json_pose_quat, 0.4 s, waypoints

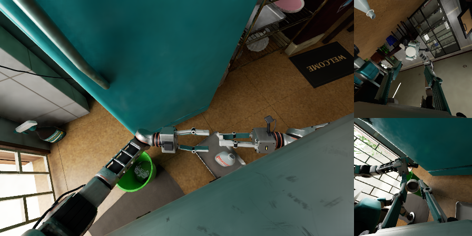R 381 -263 414, 45 85 -28, 59 -52 -62, 34. L 406 -179 434, -45 -88 14, 62 -20 76, 70. Camera 332 -22 1032, 33 -15 -93, -40 -92 0
{"right": {"position": [0.381, -0.263, 0.414], "rotation": [0.467, -0.784, -0.153, -0.379], "gripper": 0.034}, "left": {"position": [0.406, -0.179, 0.434], "rotation": [0.628, 0.653, 0.072, -0.417], "gripper": 0.070}}

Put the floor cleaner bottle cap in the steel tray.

{"right": {"position": [0.408, -0.286, 0.328], "rotation": [0.345, -0.880, -0.156, -0.287], "gripper": 0.029}, "left": {"position": [0.412, -0.169, 0.432]}}
